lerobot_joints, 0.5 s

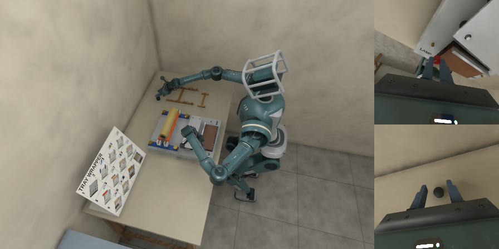R joints 89 13 -106 39 -110 36 44, 791 -168 63, 76 1 -65, 0 -100 -2, 48. L joints 90 66 -86 114 -63 101 -104, 330 257 99, -38 -19 -90, 42 -91 1, 16. Torso joints 287. Base. Camera 155 1038 1334, 20 -59 -78, -96 -27 -5
{"right_j1.pos": 88.7, "right_j2.pos": 12.6, "right_j3.pos": -105.8, "right_j4.pos": 38.6, "right_j5.pos": -109.9, "right_j6.pos": 36.1, "right_j7.pos": 44.4, "right_grip.pos": 43, "left_j1.pos": 90.2, "left_j2.pos": 66.0, "left_j3.pos": -85.5, "left_j4.pos": 113.8, "left_j5.pos": -63.4, "left_j6.pos": 100.6, "left_j7.pos": -104.1, "left_grip.pos": 15, "t1.pos": 286.8, "forward.pos": 0.0, "left.pos": 0.0, "turn_left.pos": 0.0}

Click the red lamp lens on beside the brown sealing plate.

{"right_j1.pos": 88.7, "right_j2.pos": 12.6, "right_j3.pos": -105.8, "right_j4.pos": 38.5, "right_j5.pos": -109.9, "right_j6.pos": 36.2, "right_j7.pos": 44.4, "right_grip.pos": 43, "left_j1.pos": 89.4, "left_j2.pos": 67.7, "left_j3.pos": -85.4, "left_j4.pos": 111.7, "left_j5.pos": -64.6, "left_j6.pos": 103.0, "left_j7.pos": -109.5, "left_grip.pos": 8, "t1.pos": 286.8, "forward.pos": 0.0, "left.pos": 0.1, "turn_left.pos": 0.0}
